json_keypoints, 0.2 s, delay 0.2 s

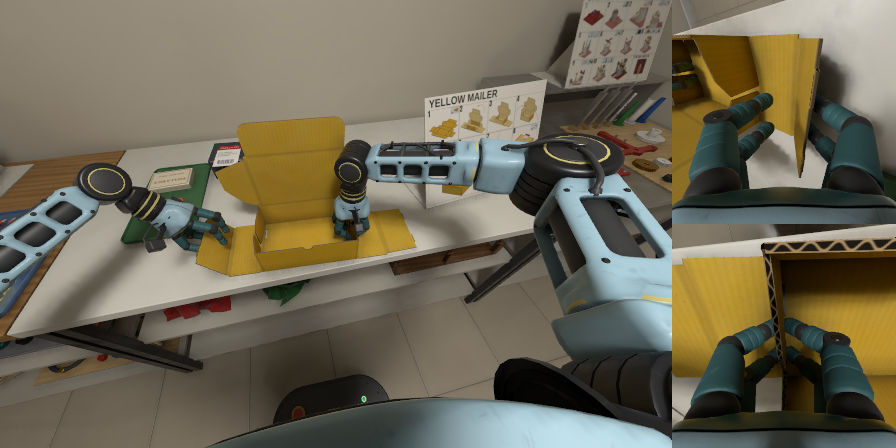R 488 -117 19, 0 -1 -100, 3 100 -1, 0, tips 19 -7 130, 19 6 130, -19 7 130, -19 -6 131. L 497 213 58, -1 -55 -84, 2 84 -55, 33, tips 19 30 131, 19 -19 131, -19 -19 131, -19 29 131. Base. Head -10 50. Camera 128 -13 502, 63 -12 -77, -18 -98 0
{"right": {"points": [488.1, -116.9, 139.4, 488.1, -127.5, 19.5, 488.8, -107.5, 19.4], "thumb": [18.6, -7.1, 129.5], "index": [18.6, 5.5, 129.7], "middle": [-18.6, 6.5, 130.2], "ring": [-18.6, -5.9, 131.0]}, "left": {"points": [498.4, 279.1, 158.1, 497.2, 235.5, 43.2, 496.2, 191.2, 72.2], "thumb": [18.5, 30.2, 131.5], "index": [18.6, -19.0, 131.1], "middle": [-18.6, -19.0, 131.3], "ring": [-18.6, 28.8, 131.0]}, "base": [0.0, 0.0, 0.000], "head": [-0.182, 0.878]}

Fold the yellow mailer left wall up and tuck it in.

{"right": {"points": [488.3, -117.1, 135.7, 487.5, -127.6, 15.8, 488.2, -107.6, 15.7], "thumb": [18.9, 12.1, 118.3], "index": [18.6, -22.9, 110.1], "middle": [-18.6, -24.7, 107.7], "ring": [-18.6, 26.7, 108.2]}, "left": {"points": [498.0, 271.5, 145.2, 497.2, 231.5, 29.7, 496.3, 191.7, 52.7], "thumb": [18.5, 30.4, 131.5], "index": [18.6, -11.2, 131.1], "middle": [-18.6, -11.1, 131.3], "ring": [-18.6, 28.6, 130.9]}, "base": [0.2, -0.1, 0.000]}
